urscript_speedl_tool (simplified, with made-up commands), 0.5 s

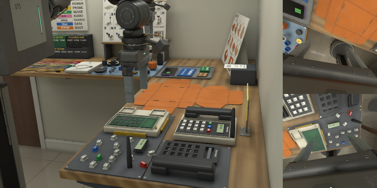R -23 269 842, 0 100 0, -30 0 -95, 110. L 26 211 1456, 0 100 0, -15 0 -99, 110. Base. Camera 1240, -1 31 95, 100 5 0

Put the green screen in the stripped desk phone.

right: speedl(in_tool([0.010, 0.020, 0.078, 0.00, 0.00, 0.00]), a=5)
right: rq_move(88)
left: speedl(in_tool([0.000, 0.000, 0.000, 0.00, 0.00, 0.00]), a=5)
left: rq_move(0)
set_base([0.000, 0.000, 0.000])
